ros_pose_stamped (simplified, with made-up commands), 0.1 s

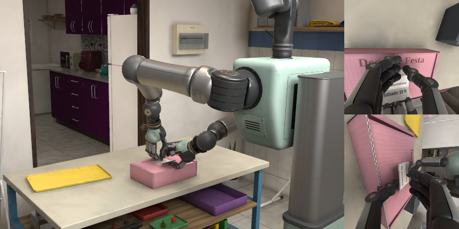R 533 62 943, 84 7 -54, 54 4 84, 21, tips 0 -14 147, 23 25 147, 0 25 143, -23 24 146. L 623 55 939, 11 -26 -96, -2 -97 26, 4, tips 0 12 145, 23 -10 147, 0 -10 147, -23 -7 145. Base. Camera -703 1094 1484, 75 -63 -21, -64 -77 1
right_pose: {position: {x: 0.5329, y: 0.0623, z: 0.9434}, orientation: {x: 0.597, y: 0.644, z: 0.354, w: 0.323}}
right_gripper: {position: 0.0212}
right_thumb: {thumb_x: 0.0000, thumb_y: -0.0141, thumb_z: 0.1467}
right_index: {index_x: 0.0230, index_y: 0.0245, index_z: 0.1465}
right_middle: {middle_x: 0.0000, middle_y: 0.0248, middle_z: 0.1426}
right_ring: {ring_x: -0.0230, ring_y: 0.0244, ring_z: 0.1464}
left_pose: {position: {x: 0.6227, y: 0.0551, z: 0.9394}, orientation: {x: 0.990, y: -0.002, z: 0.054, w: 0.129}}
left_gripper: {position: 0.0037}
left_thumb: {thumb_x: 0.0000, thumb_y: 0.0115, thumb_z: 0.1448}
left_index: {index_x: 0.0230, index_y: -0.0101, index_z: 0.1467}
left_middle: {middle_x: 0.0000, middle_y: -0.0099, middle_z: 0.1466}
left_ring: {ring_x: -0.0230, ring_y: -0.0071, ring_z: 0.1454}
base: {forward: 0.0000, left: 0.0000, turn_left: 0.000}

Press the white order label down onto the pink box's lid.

right_pose: {position: {x: 0.5270, y: 0.0634, z: 0.9446}, orientation: {x: 0.596, y: 0.645, z: 0.354, w: 0.321}}
right_gripper: {position: 0.0058}
right_thumb: {thumb_x: 0.0000, thumb_y: -0.0101, thumb_z: 0.1437}
right_index: {index_x: 0.0230, index_y: 0.0240, index_z: 0.1464}
right_middle: {middle_x: 0.0000, middle_y: 0.0249, middle_z: 0.1426}
right_ring: {ring_x: -0.0230, ring_y: 0.0245, ring_z: 0.1463}
left_pose: {position: {x: 0.6219, y: 0.0546, z: 0.9272}, orientation: {x: 0.990, y: -0.003, z: 0.060, w: 0.128}}
left_gripper: {position: 0.0074}
left_thumb: {thumb_x: 0.0000, thumb_y: 0.0114, thumb_z: 0.1448}
left_index: {index_x: 0.0230, index_y: -0.0100, index_z: 0.1475}
left_middle: {middle_x: 0.0000, middle_y: -0.0136, middle_z: 0.1487}
left_ring: {ring_x: -0.0230, ring_y: -0.0311, ring_z: 0.1524}
base: {forward: -0.0001, left: 0.0001, turn_left: 0.000}
